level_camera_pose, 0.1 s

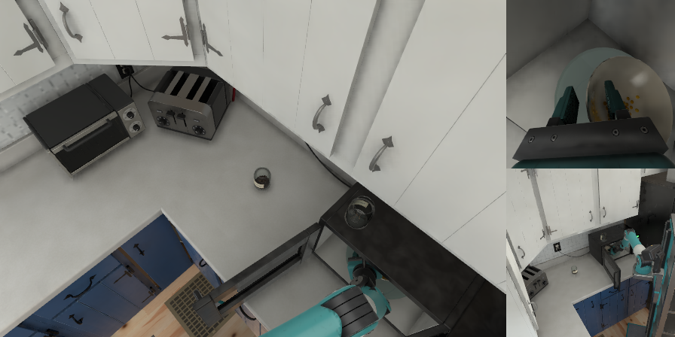R 354 1114 372, 31 59 75, 91 -40 -6, 44. Camera 1205, -1 84 54, 100 2 0
R588779343531559575591460494044

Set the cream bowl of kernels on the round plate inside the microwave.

R587775340531559575591460494044
